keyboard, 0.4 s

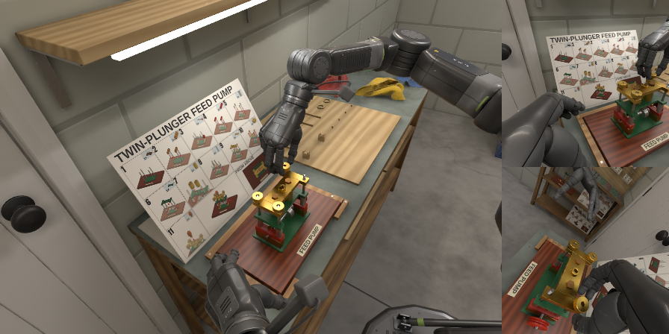R 44 443 511, 0 100 0, -67 1 -74, 28, tips 15 26 124, 23 68 125, 7 68 125, -10 40 66, -21 39 60. L -27 458 242, 29 79 54, 73 18 -66, 96, tips 15 12 123, 21 -106 124, 4 -106 125, -13 -107 122, -28 -104 102. Base. Camera 610, -5 65 75, 100 8 0

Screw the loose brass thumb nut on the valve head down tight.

R> q43 x1
